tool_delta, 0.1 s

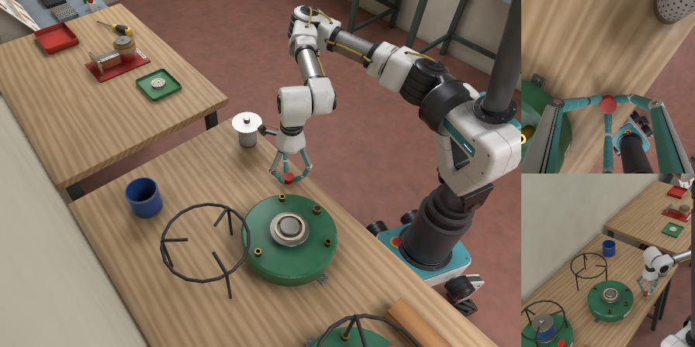R 75 922 733, 0 100 0, 78 0 63, 28, tips 0 -20 199, 16 10 200, -20 11 199. Base. Camera 938, -1 78 63, 100 1 0

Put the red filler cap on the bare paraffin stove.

R500500500500500500485t500512496i484490494m514492496 B500500500
